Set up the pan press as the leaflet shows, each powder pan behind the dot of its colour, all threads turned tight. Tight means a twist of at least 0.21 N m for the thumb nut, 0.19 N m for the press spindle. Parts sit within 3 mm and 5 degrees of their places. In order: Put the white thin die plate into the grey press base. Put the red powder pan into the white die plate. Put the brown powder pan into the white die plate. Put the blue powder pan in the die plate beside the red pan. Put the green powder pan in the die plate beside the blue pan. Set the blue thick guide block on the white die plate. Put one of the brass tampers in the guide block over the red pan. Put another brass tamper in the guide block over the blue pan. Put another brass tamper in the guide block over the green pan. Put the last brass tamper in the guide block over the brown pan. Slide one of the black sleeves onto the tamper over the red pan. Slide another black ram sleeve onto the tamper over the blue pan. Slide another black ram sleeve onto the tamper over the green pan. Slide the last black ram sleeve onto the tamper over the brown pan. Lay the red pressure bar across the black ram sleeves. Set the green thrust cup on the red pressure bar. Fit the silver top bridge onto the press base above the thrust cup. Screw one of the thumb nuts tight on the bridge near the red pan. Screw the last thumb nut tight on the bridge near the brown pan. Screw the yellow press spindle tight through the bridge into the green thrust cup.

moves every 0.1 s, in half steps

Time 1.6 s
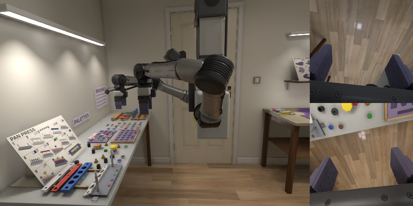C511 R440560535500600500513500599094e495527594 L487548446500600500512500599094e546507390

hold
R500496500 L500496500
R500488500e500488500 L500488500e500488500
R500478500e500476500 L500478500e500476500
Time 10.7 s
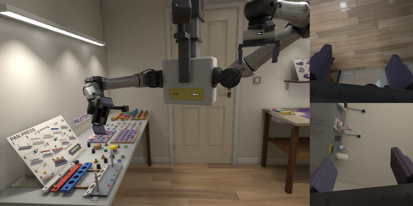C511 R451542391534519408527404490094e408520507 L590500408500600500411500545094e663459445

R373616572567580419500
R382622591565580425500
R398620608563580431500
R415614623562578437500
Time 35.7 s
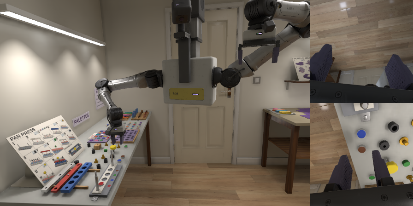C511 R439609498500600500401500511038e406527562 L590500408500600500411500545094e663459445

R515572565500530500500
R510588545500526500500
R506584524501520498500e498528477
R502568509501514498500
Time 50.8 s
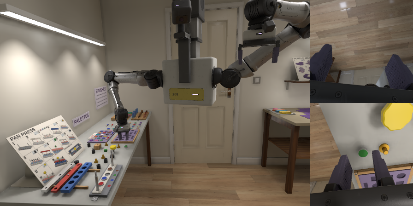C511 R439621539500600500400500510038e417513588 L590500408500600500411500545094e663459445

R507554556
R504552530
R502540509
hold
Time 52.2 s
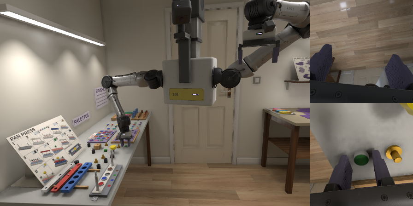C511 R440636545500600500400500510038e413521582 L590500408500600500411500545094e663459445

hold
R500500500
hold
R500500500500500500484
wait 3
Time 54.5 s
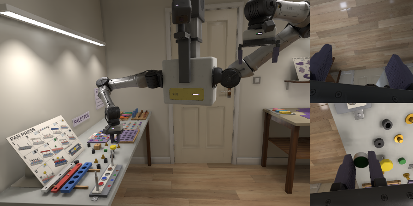C511 R434606495500600500400500509025e406525563 L590500408500600500411500545094e663459445

R488482390
R488494390
R489510393
R491536402
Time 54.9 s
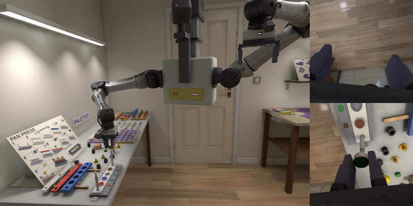C511 R432604472500600500400500509025e404530543 L590500408500600500411500545094e663459445

R491560414e507532409
R492582440
R494594463
R498586487
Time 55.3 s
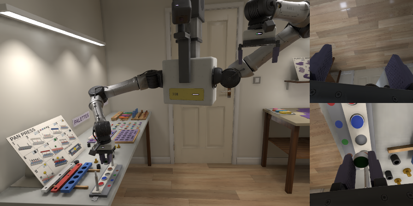C511 R430620457500600500400500510025e406538527 L590500408500600500411500545094e663459445

R501566498
R499536502
hold
hold
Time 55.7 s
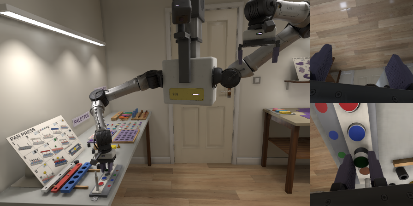C511 R430629457500600500400500510025e408543525 L590500408500600500411500545094e663459445

hold
R500510500
R498518499
R500524500
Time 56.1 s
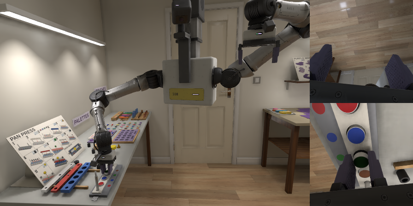C511 R430631457500600500400500509025e408543524 L590500408500600500411500545094e663459445

R500520500
R500514500
hold
hold
R500502500500500500526
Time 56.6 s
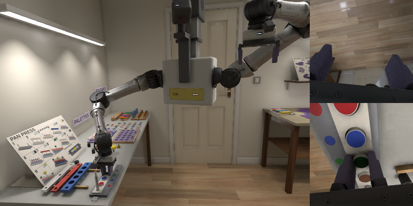C511 R430633457500600500400500510025e409545524 L590500408500600500411500545094e663459445

hold
hold
hold
hold
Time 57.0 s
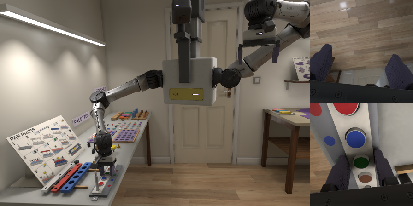C511 R430634457500600500400500510050e409545524 L590500408500600500411500545094e663459445

hold
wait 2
R500502500
R500506500
R500506500
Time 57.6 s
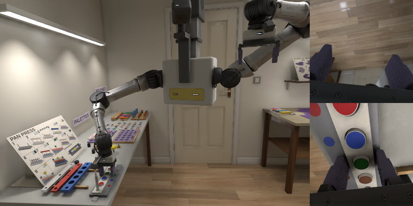C511 R430634457500600500400500510051e409545524 L590500408500600500411500545094e663459445

hold
hold
R500500500500502500485
hold
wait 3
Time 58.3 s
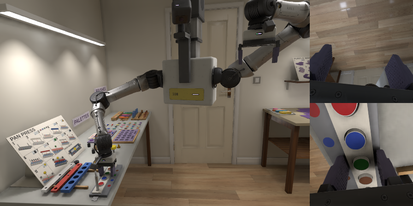C511 R430634457500600500401500510051e409546524 L590500408500600500411500545094e663459445

hold
hold
hold
hold
R499500498
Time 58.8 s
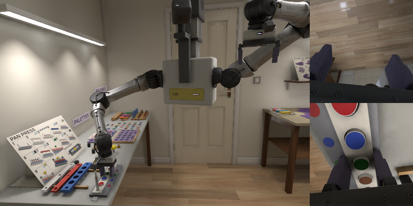C511 R430634457500600500401500510042e409546524 L590500408500600500411500545094e663459445

R497500495
R501500496
R505500497500500500500
R504500501
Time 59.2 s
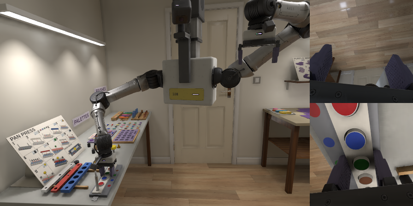C511 R430634457500600500401500510042e409546523 L590500408500600500411500545094e663459445

R503500505
R498500506
R493500502
R492502498
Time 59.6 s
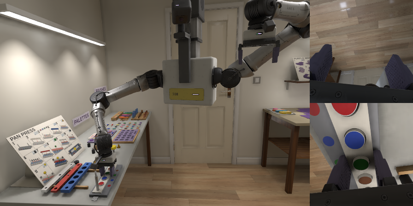C511 R430634457500600500401500510042e409546524 L591500408500600500411500545094e663459445

R493500494
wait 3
R495500496499500502510
R495500496499500502509
hold
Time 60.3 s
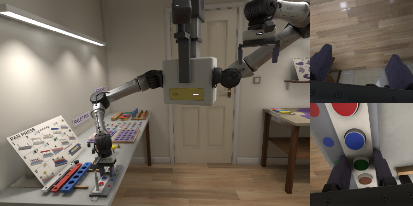C511 R430634457500600500400500510042e409546524 L591500408500600500411500545094e663459445

hold
hold
hold
R500490500e497488497
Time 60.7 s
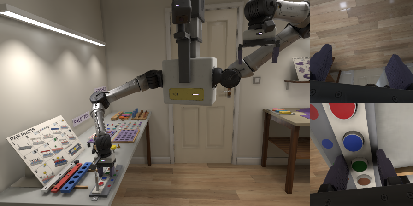C511 R429635456500600500401500510051e409546523 L590500408500600500411500545094e663459445

R498468499
R483444501
R461432506
R436434507
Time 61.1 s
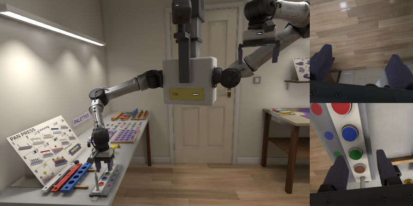C511 R425625457500600500401500510051e407540527 L591500408500600500411500545094e663459445

R415446507
R401464511
R393480511
R399502511
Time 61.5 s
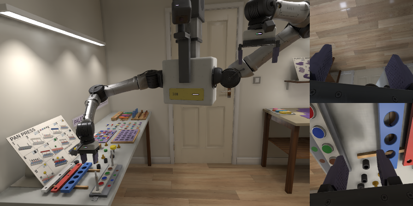C511 R409616459500600500400500510051e405535533 L590500408500600500411500545094e663459445

R414524509500500500500e502504494
R442542506e504512480
R472550502
R491544502
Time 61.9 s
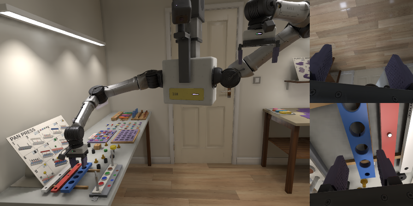C511 R392623460500600500400500510051e406537530 L590500408500600500411500545094e663459445

hold
R500504500
hold
hold
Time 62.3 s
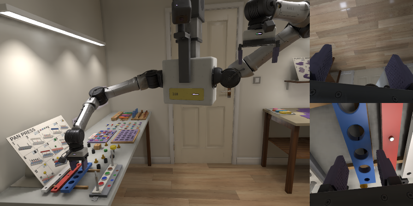C511 R392626460500600500400500510051e406538530 L590500408500600500411500545094e663459445

R500518500
R501534498
R502540499
R500532500
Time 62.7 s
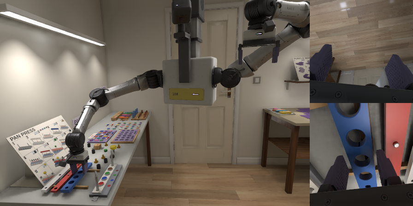C511 R393632460500600500400500510051e407541528 L591500408500600500411500545094e663459445

R500520500
hold
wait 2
R499500502500500500481
hold
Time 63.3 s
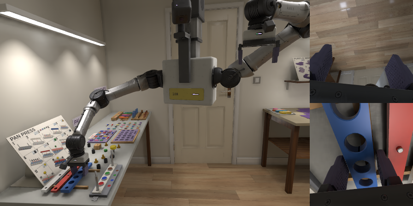C511 R392634460500600500400500510051e408543527 L590500408500600500411500545094e663459445

hold
hold
hold
hold
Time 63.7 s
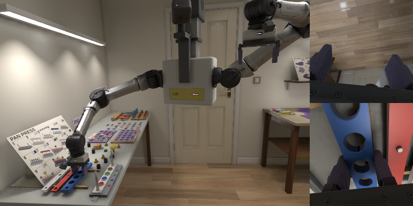C511 R392634460500600500400500510042e408543527 L590500408500600500411500545094e663459445

R500488500
R500468500
R509442498
R522420496
